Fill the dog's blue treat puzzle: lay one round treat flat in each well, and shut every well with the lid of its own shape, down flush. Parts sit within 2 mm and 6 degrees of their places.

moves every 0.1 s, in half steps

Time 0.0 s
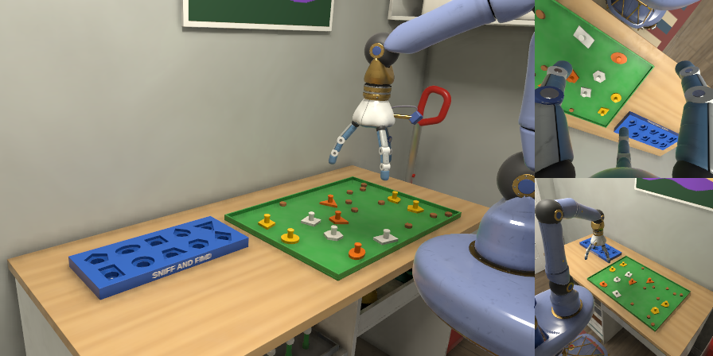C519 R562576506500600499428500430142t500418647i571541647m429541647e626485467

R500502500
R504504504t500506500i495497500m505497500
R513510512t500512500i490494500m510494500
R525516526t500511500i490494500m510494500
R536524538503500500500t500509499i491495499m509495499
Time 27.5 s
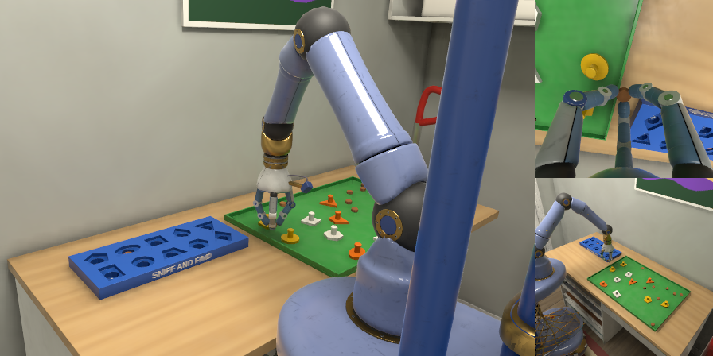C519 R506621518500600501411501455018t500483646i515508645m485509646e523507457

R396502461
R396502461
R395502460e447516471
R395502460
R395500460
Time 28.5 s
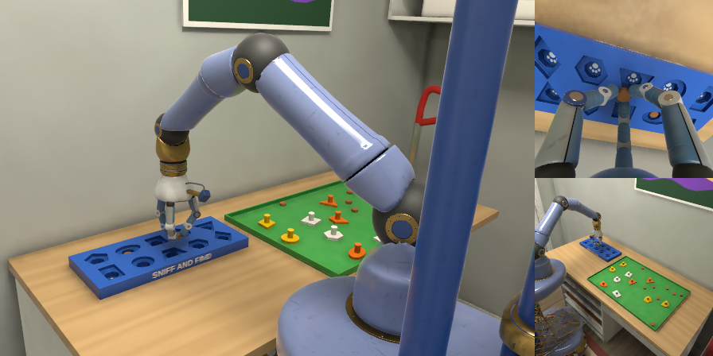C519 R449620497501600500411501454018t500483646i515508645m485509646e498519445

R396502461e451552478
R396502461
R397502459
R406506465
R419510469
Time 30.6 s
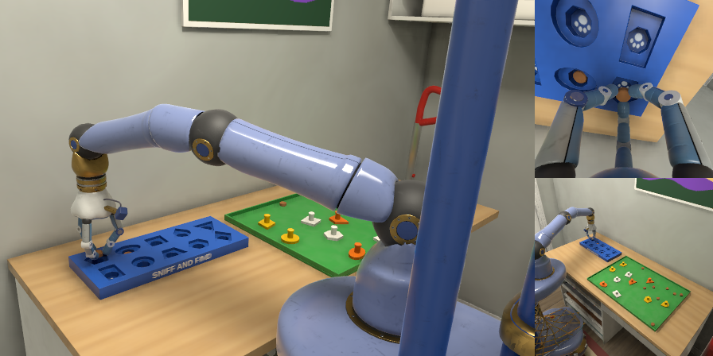C519 R411626483500600500411500454018t500482647i514508645m485508645e481550443

R499508501
R500510503
R501506501
hold
R504502499
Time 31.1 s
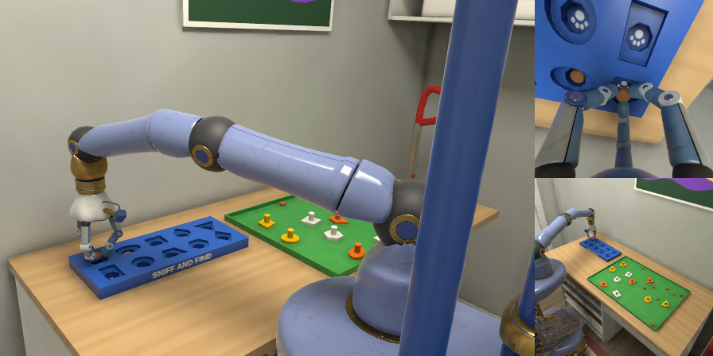C519 R410627483500600500411500454018t500482647i514508645m485508646e481553444

hold
hold
Ri498499499m503499499
Rt500501500i499500500m501500500
Rt500499500i501500500m499500500
Rt500498500i501501500m499500500
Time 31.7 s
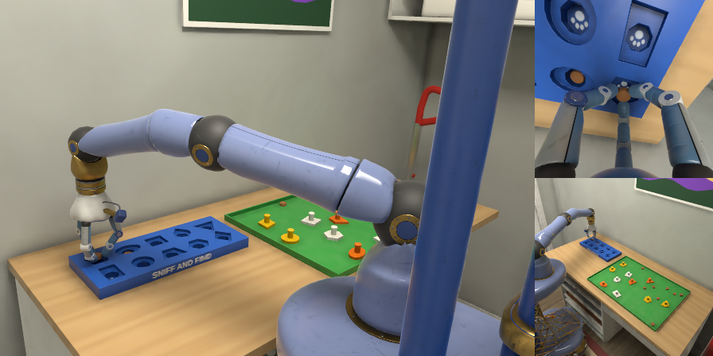C519 R410627483500600500411500454020t500482647i515508645m484509646e481552443

Rt500498500i502501500m498501500
Rt500497500i502501500m498501500
Rt500497500i502501500m497502500
Ri502502501
Ri502502501m498502500
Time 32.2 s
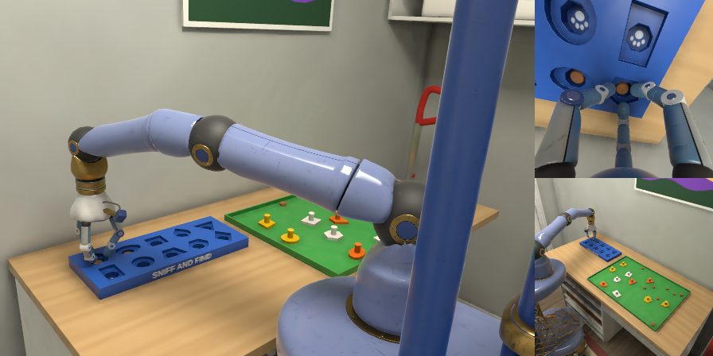C519 R410627483500600500411500454027t500478647i518510646m481510646e481552443

Ri502502501
hold
hold
R503496500496500496500t500494500i505503500m495503500
R507492498493500490500t500489500i510506500m491506500
R513494496494500492500t500486500i513507500m488507500e503584528
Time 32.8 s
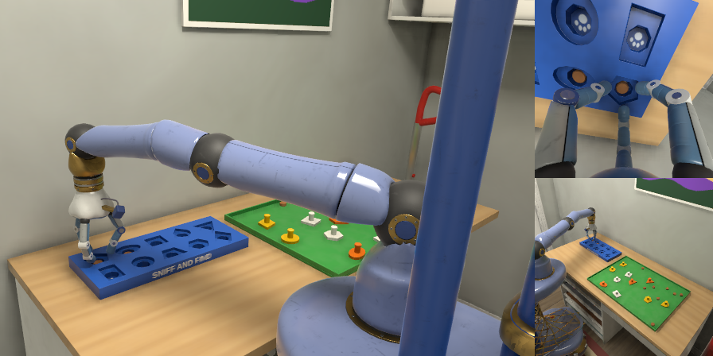C519 R411626483504600497411503454043t500470647i525515646m475515646e481561446

R517496494497500494500e500544514
R514496494497500497500e500520506
R508500497e499508501
hold
hold
hold
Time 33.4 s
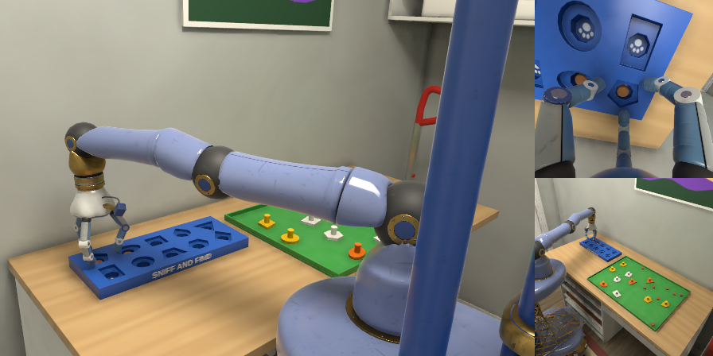C519 R412626483506600496411503454059t500462647i533519646m468519646e481567448

hold
R517492494499500496500e497472494
R527484490496500490500e498468490
R524488490496500493500e499506504
Re500528508
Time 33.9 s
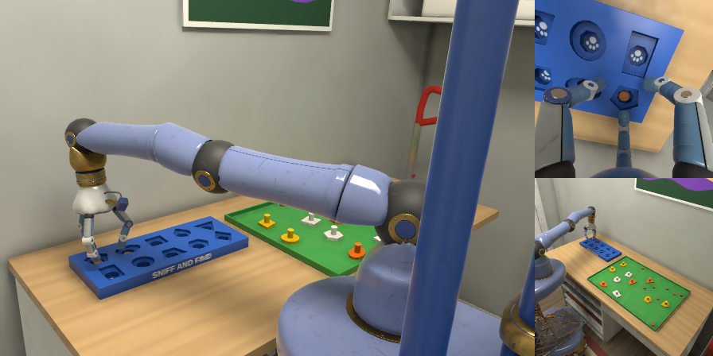C519 R415623481511599493412506454060t500462647i533519646m468519646e481564448

R508502497499500499500
R508500497
hold
hold
hold
hold
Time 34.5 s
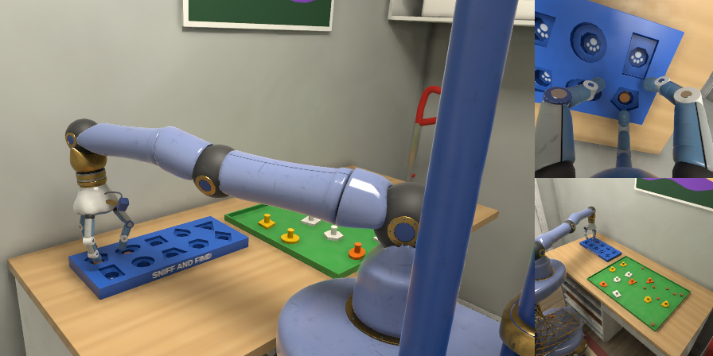C519 R415623481511599493412507454060t500462647i533519646m468519646e481566449

R507496498e497448483
R514492494e497412475
R517496491496500496500e501492496
R514504494496500493500e503556514
Re502544510
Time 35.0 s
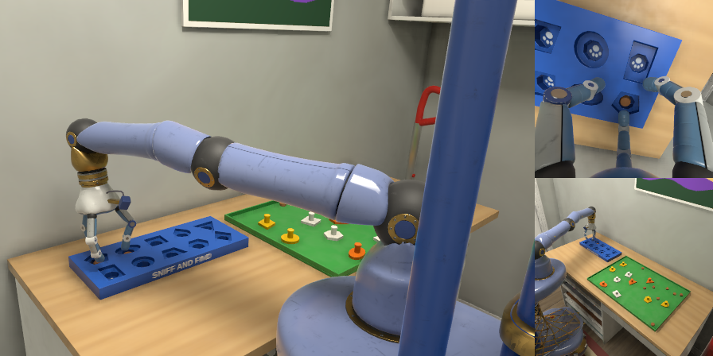C519 R417623480514599491412508454060t500462647i533519646m468519646e481562448

hold
hold
hold
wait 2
R503496500501500504500
R506494497504500507500e499408472
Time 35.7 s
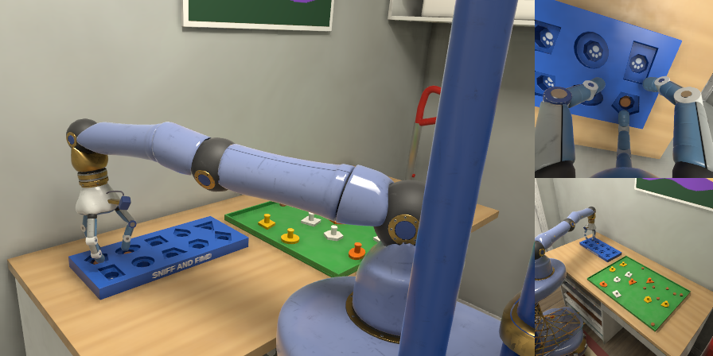C519 R417623480513599491412508454060t500462647i533519646m468519646e481560447

R507498496500500500500
R508506494496500493500e501594528
R511510497496500493500e503596525
hold
R510502496
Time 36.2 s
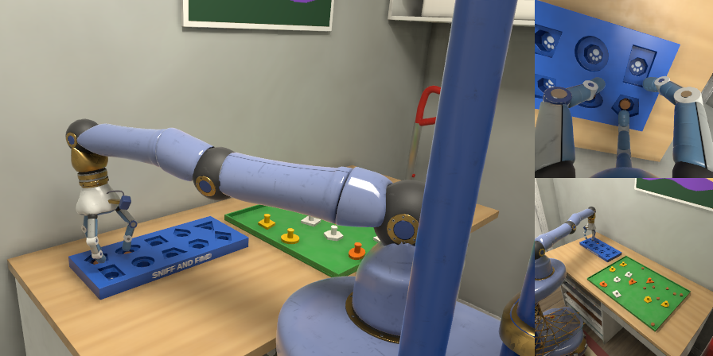C519 R418623479516598490412509454060t500462647i533519646m468519646e482568449

hold
hold
hold
hold
R496496501503500506500e494414472
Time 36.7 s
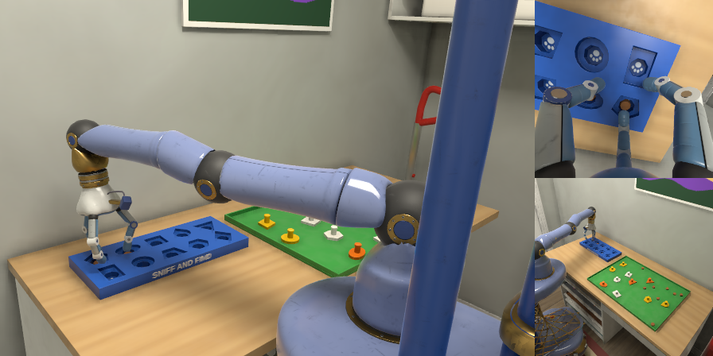C519 R418624480515598490412509453060t500462647i533519646m468519646e482569450

R500492500507500510500e494360458
R506494497503500503500
R508504497496500493500
R507508501
R510504498
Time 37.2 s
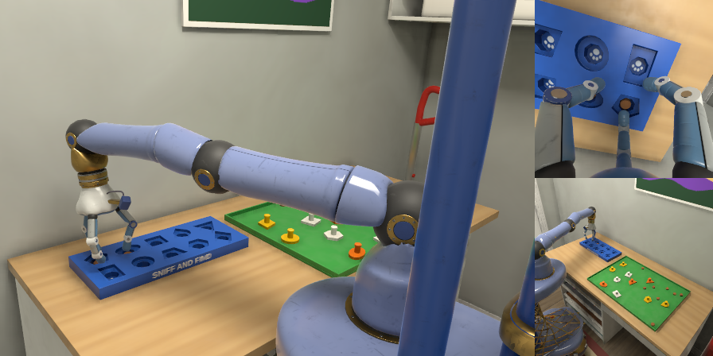C519 R418623480516598490412509454060t500462647i533519646m468519646e481564448

hold
hold
hold
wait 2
R499496501503500506500
R500492500506498511500
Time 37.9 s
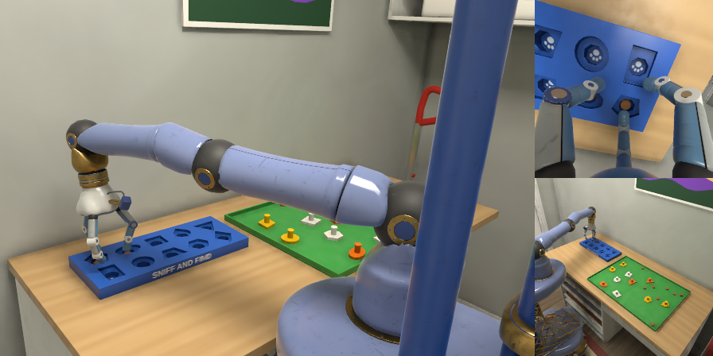C519 R418623480515598490412509454060t500462647i533519646m468519646e481562448

R501496499501498504500
R507504496497500494500e500584523
R508512500496502493500e500598525
Re502544510
hold
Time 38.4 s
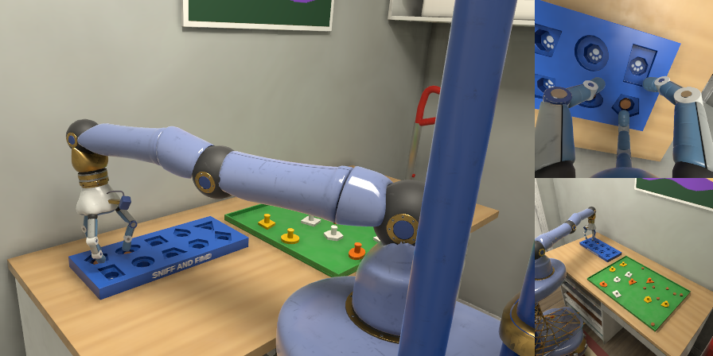C519 R418623480515598490412509454060t500462647i533519646m468519646e482567449

hold
hold
hold
R506500497
R504500499e499490496
R497496500503498506500e495424476
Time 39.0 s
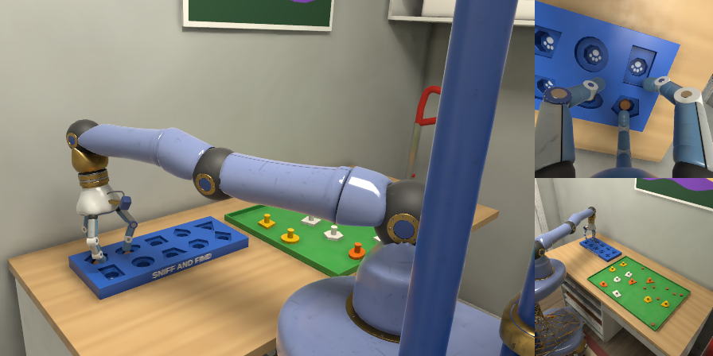C519 R418623479515598490412509454060t500462647i533519646m468519646e482567449

R501492499506498508500e499380460
R507494501503502503500e498468493
R510504498497500494500e499570521
R509508503496500493500
R508502497
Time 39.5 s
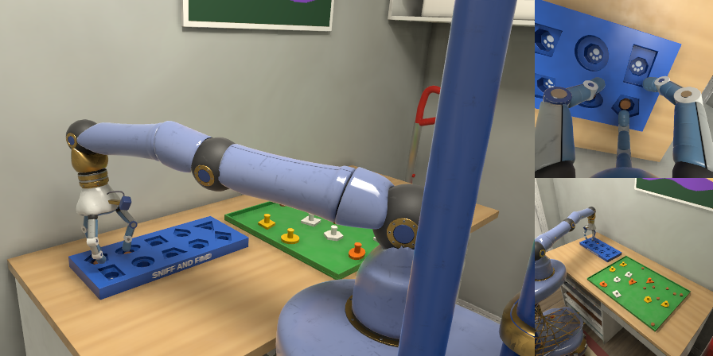C519 R418623480515598490412509453060t500462647i533519646m468519646e481564448

Re501500499
hold
hold
hold
hold
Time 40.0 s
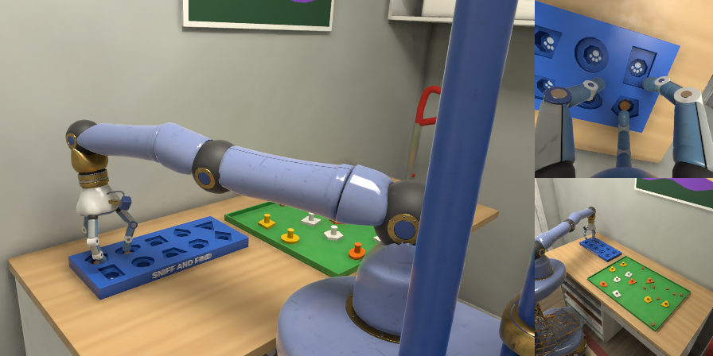C519 R418623479516598490412509453060t500462647i533519646m468519646e481564448

R500496508509500503500e498464484
R495492520516500507500
R489492526523498511500
R485496533527498512500
R482500536530498512500
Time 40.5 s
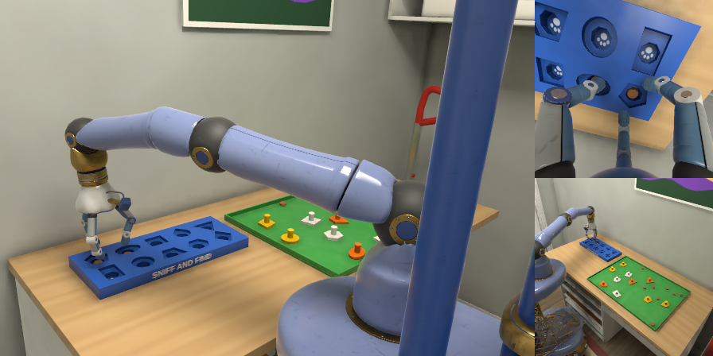C519 R416622485510599504412511454060t500462647i533519646m468519646e481552443

R482504536530498512500
R485508530527498512500
R489512523521498509500
R495518514514498505500
R500524506
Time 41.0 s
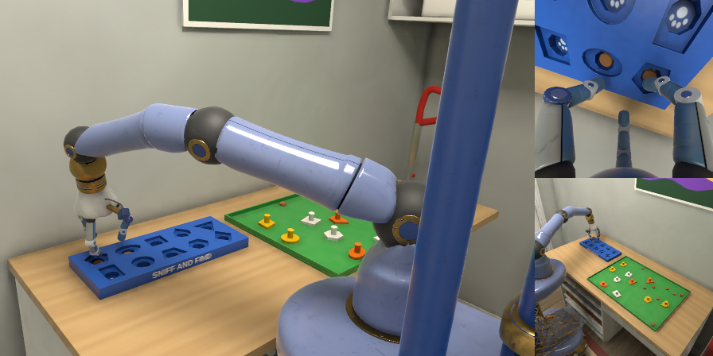C519 R412625493502597524411513455060t500462647i533519646m468519646e480548438

R501522499501500501500
R501514499
R503508500
hold
R501502496
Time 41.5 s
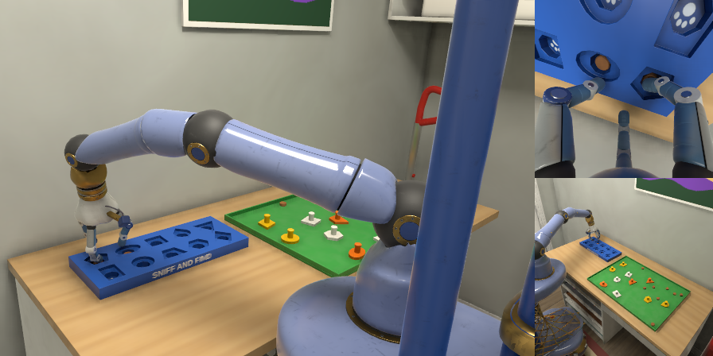C519 R411628493501597525411513455059t500462647i532519646m468519646e479549438

R501502493i501501501
hold
R503500497i502502501
R504498499i503502501
R503492500
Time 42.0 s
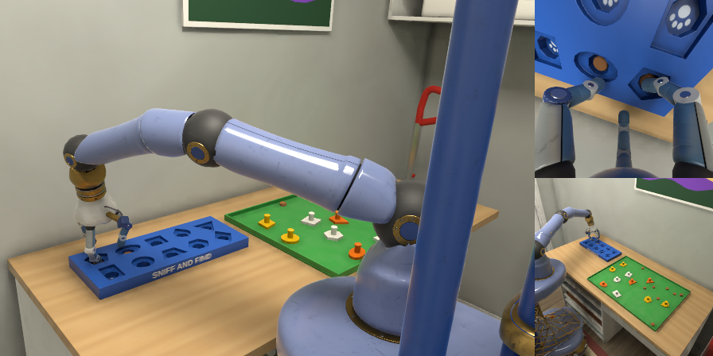C519 R411628492501597525411513455059t500462647i532519646m468519646e479548437

R503480500i503502501
R504472499i501500500
R512478484493500502500i499499500
R521488470484500502500
R526496458477500500500
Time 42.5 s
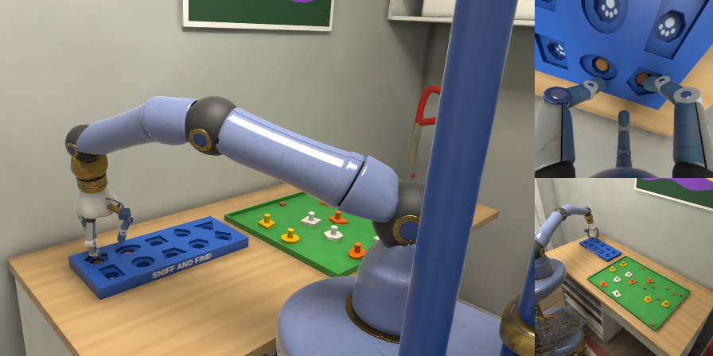C519 R413623489500598520411510455060t500462647i533519647m468519646e481542436

R532500453473500499500
R529504456475500500500
R525504463479500502500
R515504478486500500500
hold
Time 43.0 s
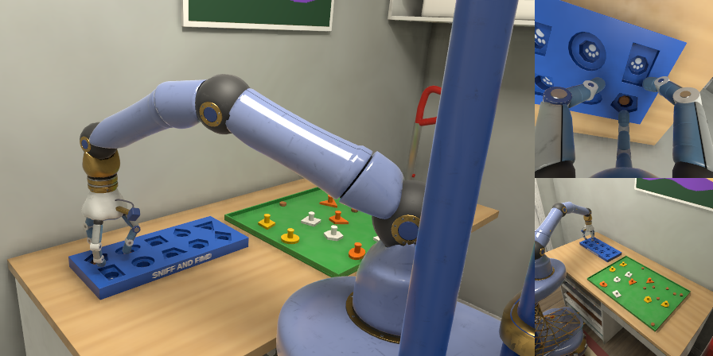C519 R419624478500600501411500454060t500462647i533519647m468519646e485534438

hold
hold
R495496514508500500500
R485492533517500500500
R477496544523500500500
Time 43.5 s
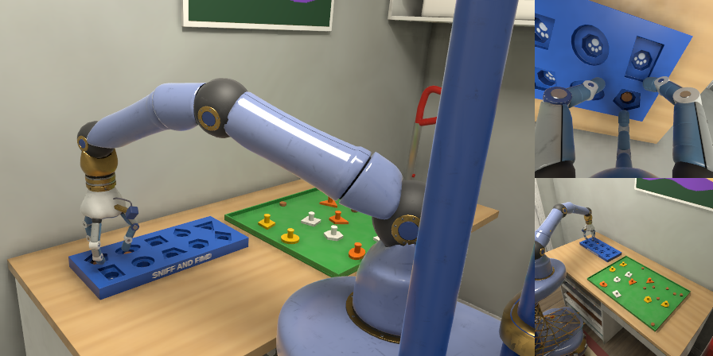C519 R418623480500600504411502454060t500462647i533519647m468519646e484537438

R474502550525500500500
R475510546525500500500
R481516537521500501500
R491524524513500501500
R497528509
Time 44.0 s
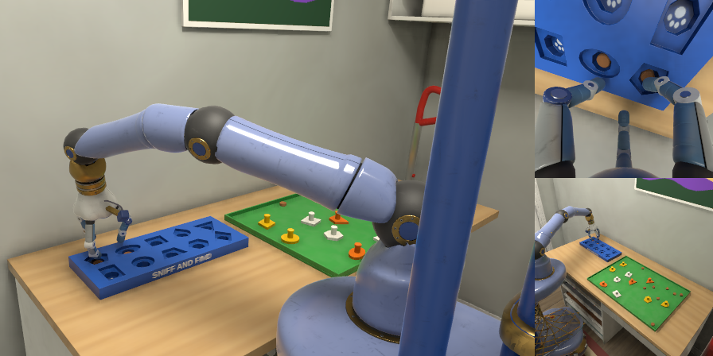C519 R411626493501597524411512455060t500462647i533519647m468519646e480548438

R503524503
R503514500
Ri501501500
R503510500
R504508499i503502501
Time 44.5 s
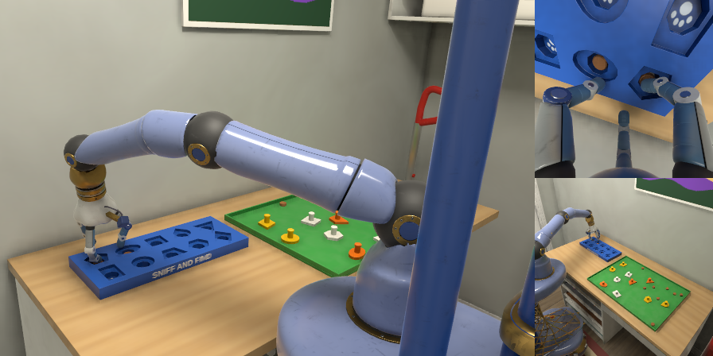C519 R411629493501597524411512455058t500462647i530517645m468519646e480550439

R506508494i504503502
Ri505503502
R503506497i506503502
R503502500i508504503
R504496499i509504503
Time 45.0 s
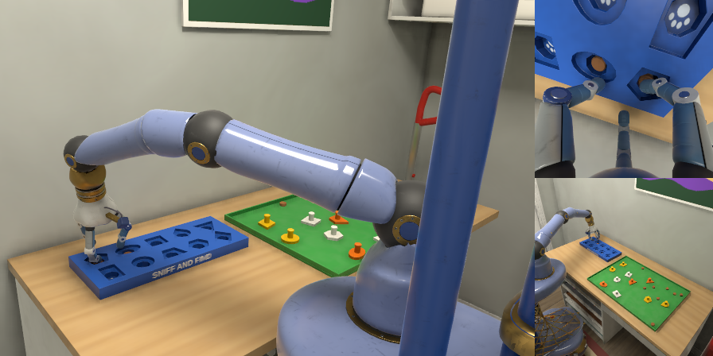C519 R411629492501597524411512455057t500462647i529517645m468519646e480549438

R504482499i509505503
R504470496i508504502
R511474483493500502500i501500500
R521486470484500502500i497498499
R528496460477500500500i496498498
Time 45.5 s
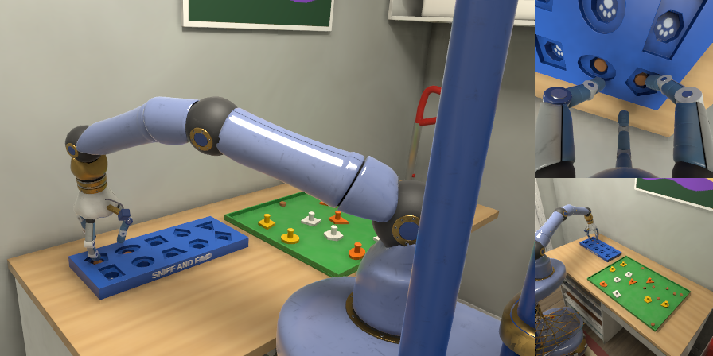C519 R413624489500598519411509455062t500462647i536521648m468519646e481542437

R532500453473500499500
R529502456475500500500
R525504463479500502500
R517504477486500500500
hold
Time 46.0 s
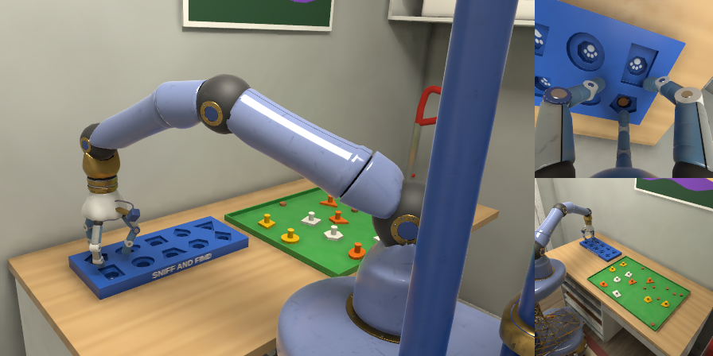C519 R419624478500600500411500454060t500462647i533519646m468519646e485534439

hold
hold
R497500500497490503500
R490498499494480506500
R487498499493472507500
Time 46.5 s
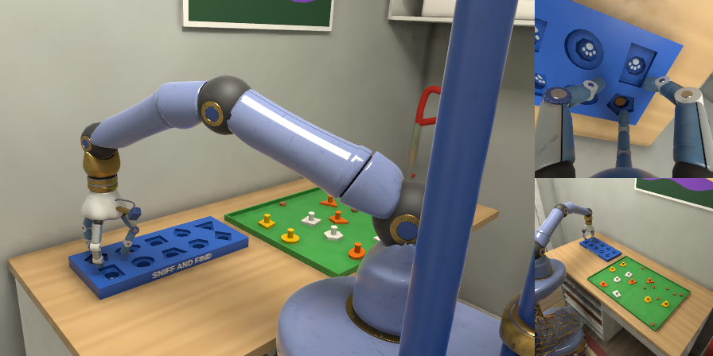C519 R418624478499600498414498450060t500462647i533519646m468519646e485535440

R484498499492468509500
R482498499490466510500
R482500499489464509500
R483502497489462509500
R483502497490464510500
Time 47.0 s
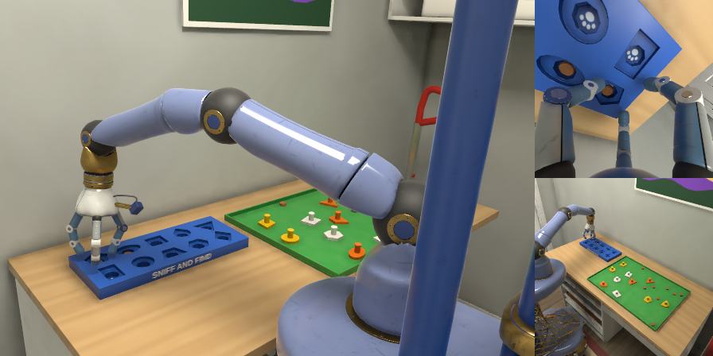C519 R412624477493599487437486424060t500462647i533519646m468519646e486542447

R483504497490466510500
R484506499490468510500
R487506499492472509500
R493506499494480506500
R497512497497490503500
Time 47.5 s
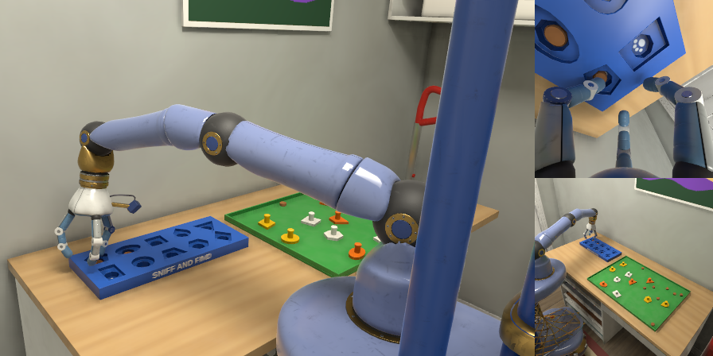C519 R408624476491597478459477412060t500462647i533519646m468519646e484553451

R500520497
R501518499
R503514500
R503510500
R504508499
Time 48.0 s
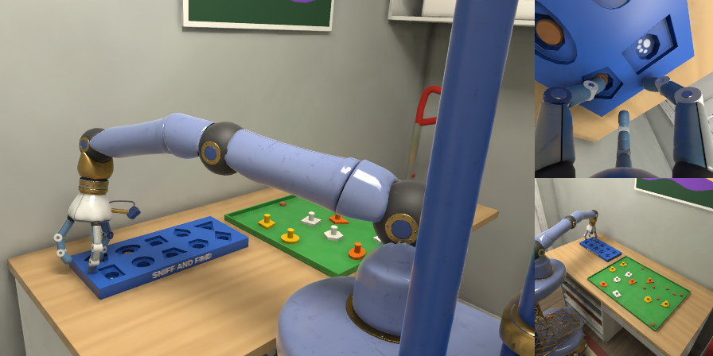C519 R407628476491597478462476411059t500463646i533519646m468519646e484557452

R504508499
hold
Rt500497500
Rt500497501
hold
Rt500496501
Rt500496501
R503506494
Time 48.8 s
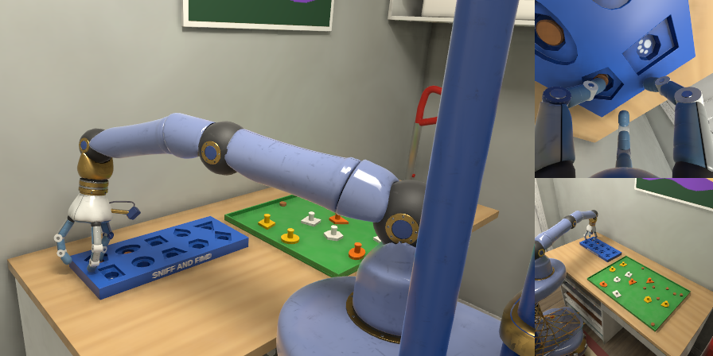C519 R407628476491597478462476411059t500463646i533519646m468519646e484556451

hold
R503506491t500496502
hold
R504508493
hold
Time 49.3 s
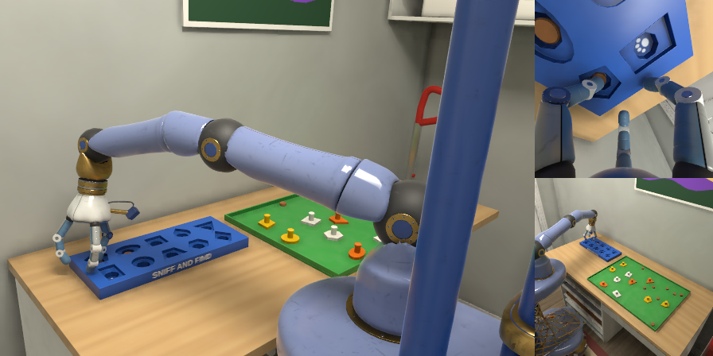C519 R407628476490597479462477411061t500461647i533519646m468519646e484555451

Rt500499501
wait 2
Rt500499500
hold
R503508497
R503506497
R503504497
R503504497t500499501
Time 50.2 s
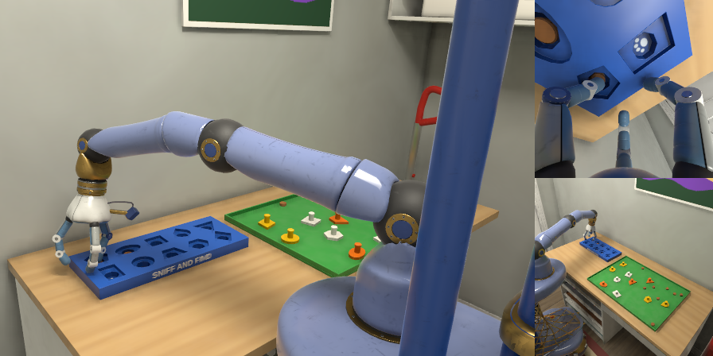C519 R407628475491597478462476411061t500462647i533519646m468519646e484555451

R503504497
R503502497
hold
R504500499
hold
R504494501
R503482500t500500499
R509476503503502500500t500501499
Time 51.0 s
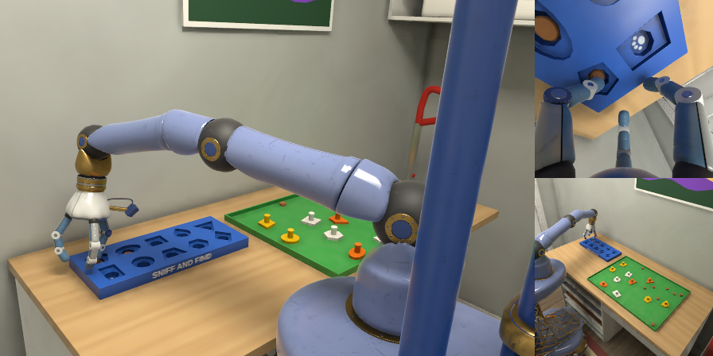C519 R406625475491597478461476411061t500461647i533519646m468519646e484555451

R517482511510506496500
R526492519517510491500
R532500525520514488500
R532502525522514488500
R527504521520512491500
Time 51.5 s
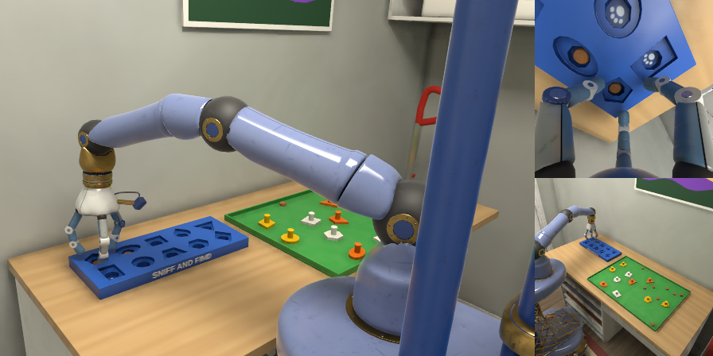C519 R413624481497600494451494413060t500462646i533519646m468519646e485545447

R520506514513508493500e493492479
R513504507507504496500
hold
hold
R493498493494494503500
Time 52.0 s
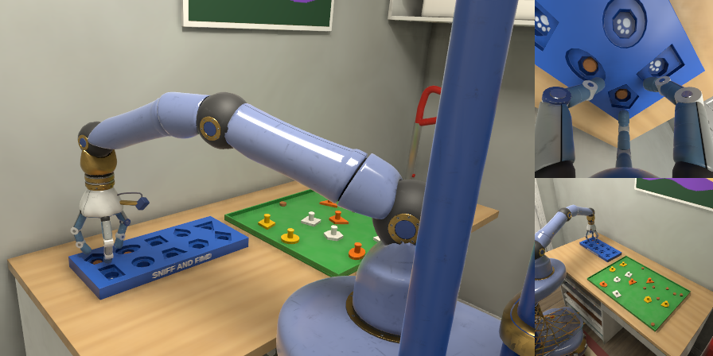C519 R415625483500600498449498414060t500462646i533519646m468519646e484543445

R486496486487488507500
R480498481479484510500
R477498478478482512500
R478502479479484510500
R483504483482486510500
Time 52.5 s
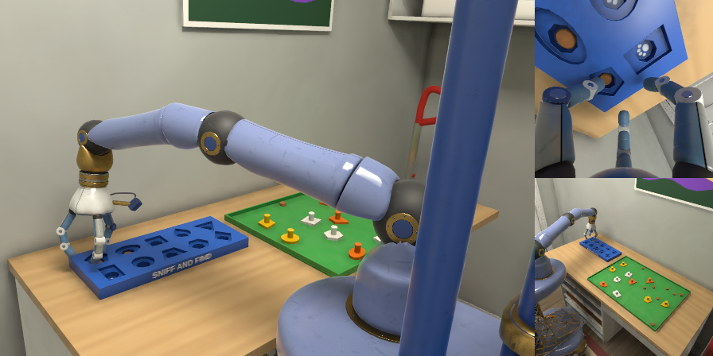C519 R408624477493598481462479410060t500462646i533519646m468519646e484551450

R493512490
R500520497
R504520499499500501500
R503516500
R504510499
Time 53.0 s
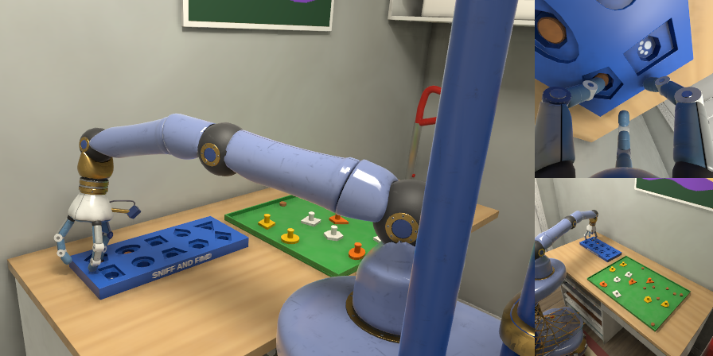C519 R407628476491597477465475410060t500462646i533519646m468519646e484557451

R504508499
R504506496
hold
R504506493t500498501
R504506493
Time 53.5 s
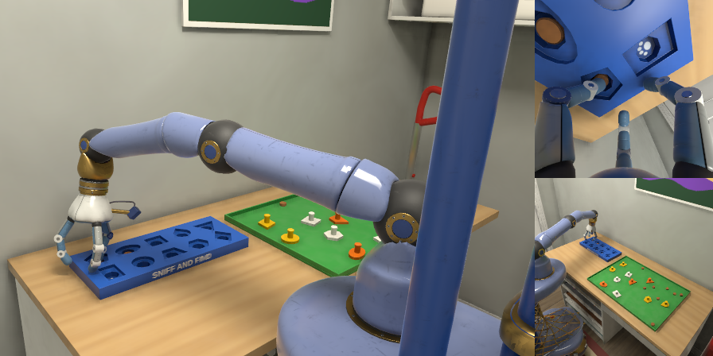C519 R407628476491597478465476409059t500463646i533519646m468519646e484556451

R504506493
R504506493t500498501
hold
R504504496
Rt500498501
hold
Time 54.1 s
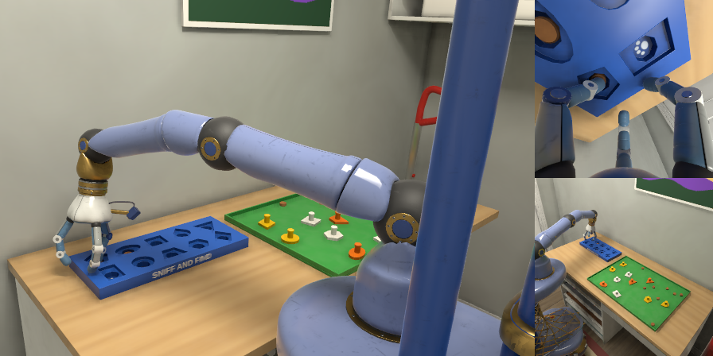C519 R407628475491597478465476409060t500462647i533519646m468519646e484554450

R506502497t500498501
hold
R504502499
R504500499
R504498499
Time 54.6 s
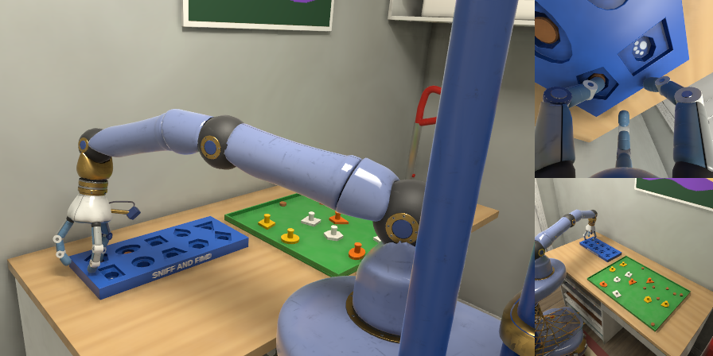C519 R407628475491597477465476409061t500461647i533519646m468519646e484554450

R504494499
R503484500
R504478501501500499500t500501499
R513482510508500497500
R520490519514500494500
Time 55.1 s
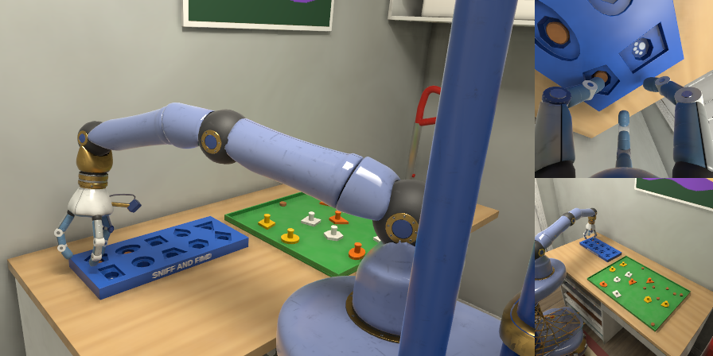C519 R409624476493598481465480409061t500462647i533519646m468519646e484551450

R525494526521500493500
R529498531525500491500
R527500529524500492500
R523502525518500493500
R514502514511500494500
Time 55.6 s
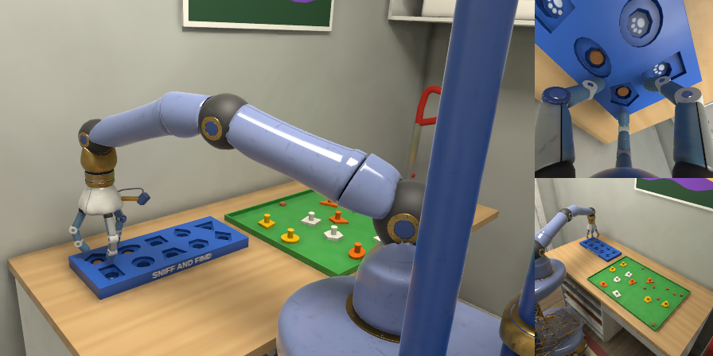C519 R415624484500600499464499407060t500462646i533519646m468519646e485543446

hold
hold
hold
R503494500t500505500i496497500m504497500
R503488500501500501500t500511500i491495500m509495500
R503486500t500512500i490494500m510494500
